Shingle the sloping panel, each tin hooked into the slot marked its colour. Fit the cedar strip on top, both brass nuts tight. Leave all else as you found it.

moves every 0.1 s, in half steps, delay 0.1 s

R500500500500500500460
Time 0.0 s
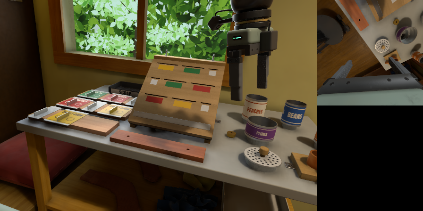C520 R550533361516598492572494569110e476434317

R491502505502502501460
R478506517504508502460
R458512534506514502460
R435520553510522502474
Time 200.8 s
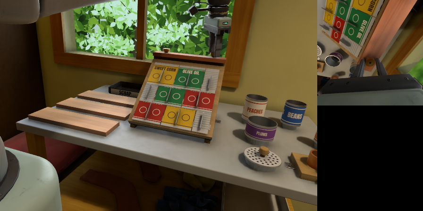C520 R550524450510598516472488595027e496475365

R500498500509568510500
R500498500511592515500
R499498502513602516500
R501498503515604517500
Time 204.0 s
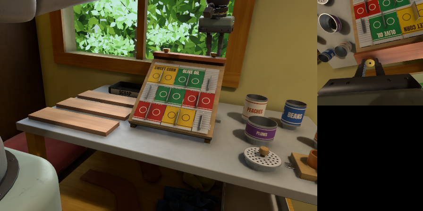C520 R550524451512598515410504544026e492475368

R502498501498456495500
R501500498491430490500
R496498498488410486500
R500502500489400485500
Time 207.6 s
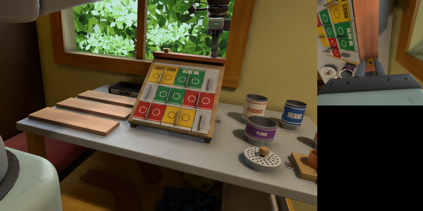C520 R550524450511598515545481587027e495474365

R501500503512602518500
R501500503512602518500
R501500503513602516500
R501500503513602516500
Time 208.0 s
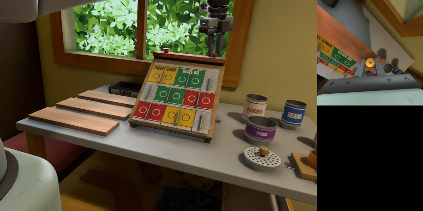C520 R550524450511598515595485528026e495474366

R501498503512602518500
R503498503514602519500
R503500503513602516500
R503500503513602516500
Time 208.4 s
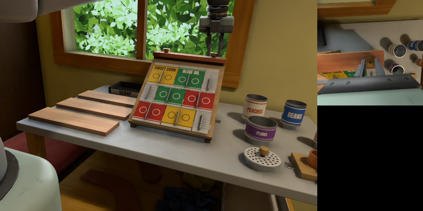C520 R550524450510598515588498453026e494475366

R503500503515602517500
R503498503516602520500
R503498503518602520500
R504498502518604518500
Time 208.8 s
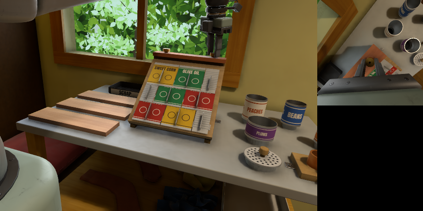C520 R550524450511598513530509405026e494476367

R506498502516604518500
R506498502515602517500
R504498502515602515500
R504498500515602515500
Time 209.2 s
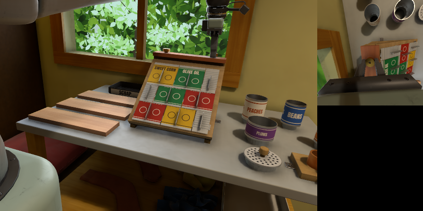C520 R550524451511598514454518413027e493476367

R504498500515602517500
R504498500513602516500
R504498500513602516500
R503498499511602515500
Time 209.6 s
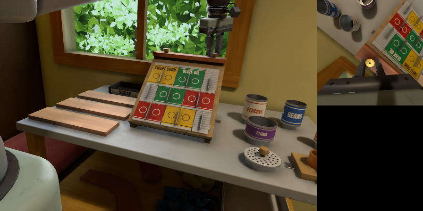C520 R550524451511598516405515472026e493475367

R503498499511600515500
R503498499509580515500
R503498499506556511500
R503498499504530506500
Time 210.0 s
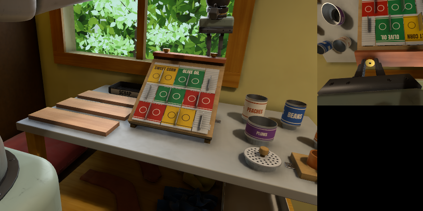C520 R550524451511598516407504537026e493476368

R501498498
R501498498502502501500
hold
hold
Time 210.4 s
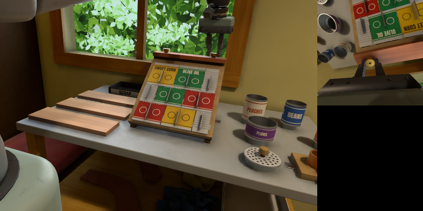C520 R550524451511598516411503545025e492474368

R501498498499478497510
R501498498496454494500
R503498499492428488500
R499500502489408485500
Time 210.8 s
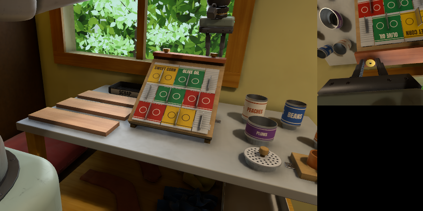C520 R551524450511598516403507523035e492474367

R500502500489400485500
R500500500489398485500
R500500500490398483500
R499500502490398483500
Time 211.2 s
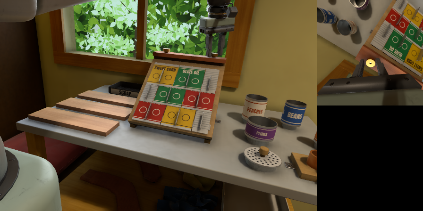C520 R551524451510598516415517450036e493474367

R500500500489398485500
R500502500487400484500
R500500500488400482500
R500500500490398483500
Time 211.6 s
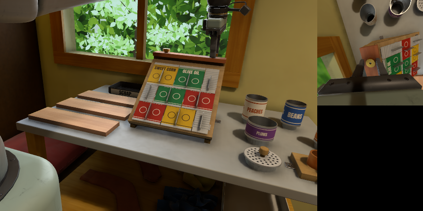C520 R550524451511598516477518404035e494475367

R501500498489398485500
R500500500489398485500
R499500502490398483500
R500500500488398482500
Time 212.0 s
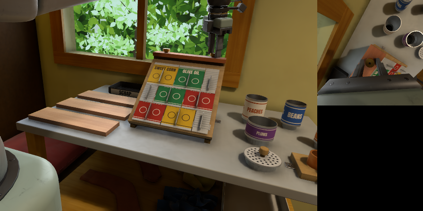C520 R551524451510598516552509415035e494475366

R498498499488398482500
R500502500489398485500
R500498500489398485500
R501500498490398483500
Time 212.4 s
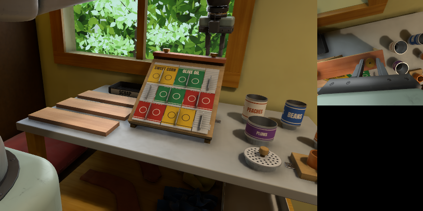C520 R550524451510598516597494476035e495475366

R500500500488400482500
R500498500488400482500
R499504502489398485500
R500498500489398485500
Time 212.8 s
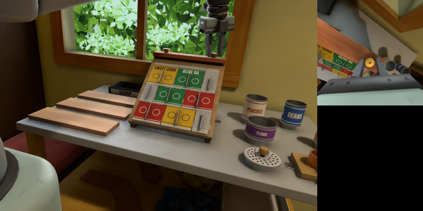C520 R550524451511598516584483551035e495475365

R500500500490398483500
R500502500490398483500
R501498498488398482500
R502502501487402484500
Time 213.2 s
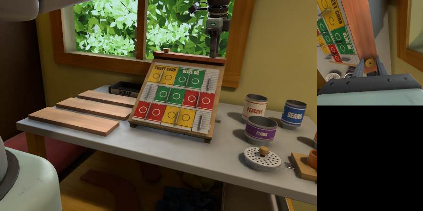C520 R550524450511598516522482596035e496474365

R499500502492420488500
R500500500495446491465
R501500498499488497500
R499502502503528503500
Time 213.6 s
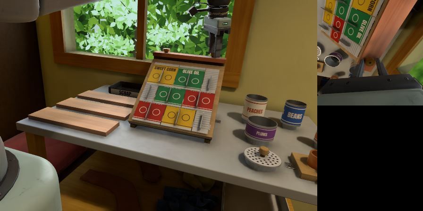C520 R550524450511598516471488595027e496474365

R500502500507560509500
R499502502509578515500
R499502502513586516500
R499502502514590514500
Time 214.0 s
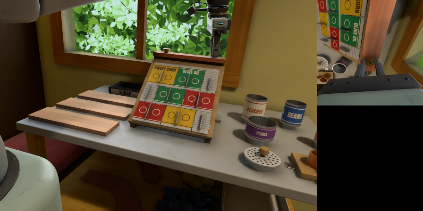C520 R550524450511598515518484597027e496476366

R501502503512590514500
R501502503511588515500
R501502503513588516500
R501502503512590514500
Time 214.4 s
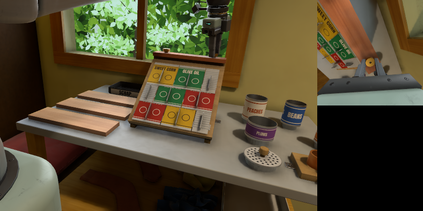C520 R550524450511598515575482563027e495475366

R501502503512590514500
R500502504511588515500
R501502503511588515500
R503500503511588515500
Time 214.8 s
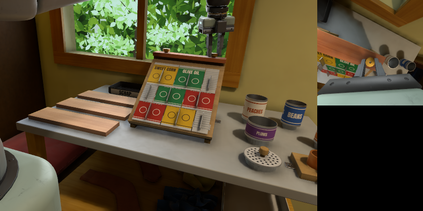C520 R550524450511598515599489502026e495475366

R503500503513588516500
R503500503512588514500
R503502503512590514500
R503500503513590516500
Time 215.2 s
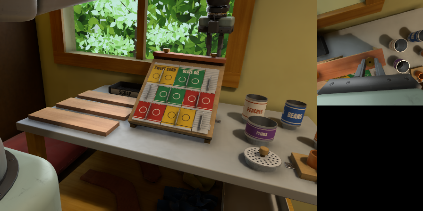C520 R550524450512598514580499439026e494474366

R503500503515588517500
R503500503515590517500
R505498504516590518500
R506498502516592518500
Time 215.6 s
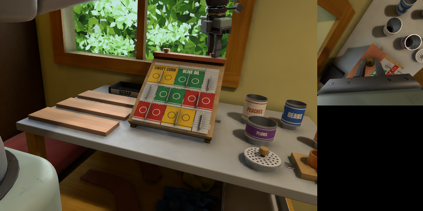C520 R550524450511598514526511404026e494476367

R506500502515594515500
R506500502514594514500
R502500501511594515500
R502500501511594515500
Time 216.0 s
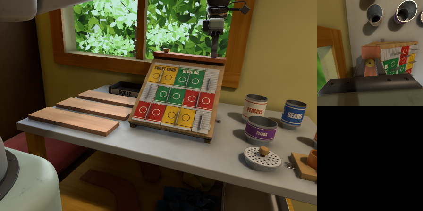C520 R550524450511598516461519410029e494475367

R501500503511592515500
R501500503512588514500
R501500503511574511500
R500500504508554508500
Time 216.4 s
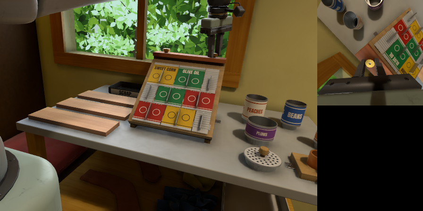C520 R550524450510598515413516453029e493475367

R501500503505530504500
hold
R501500503
hold
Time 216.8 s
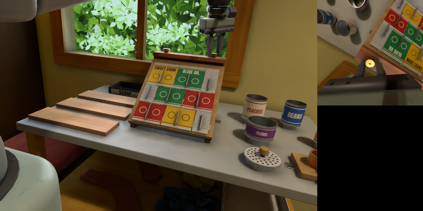C520 R550524450510598516406514469028e493475367

hold
hold
hold
R501500503503504499513
hold
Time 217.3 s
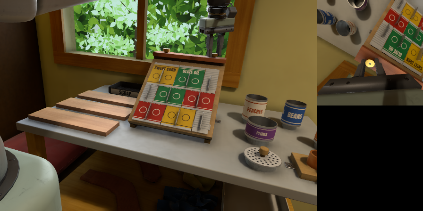C520 R550524450510598516406514469030e493474367

R501500503501502498500
hold
R501494503
R501478503503500499500
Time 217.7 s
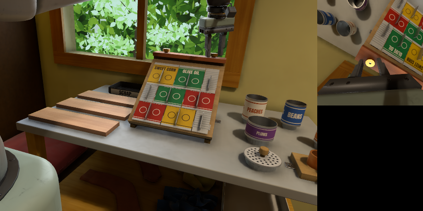C520 R550524450511598516406515470041e493475367

R498458490503500499519
R490436468e464404478
R483432452
R483442443
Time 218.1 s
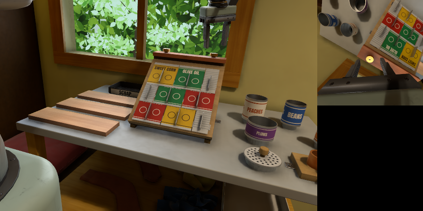C520 R548512445511598517406516470060e487458363

R485460448497500501500
R489474463
R492488482
hold
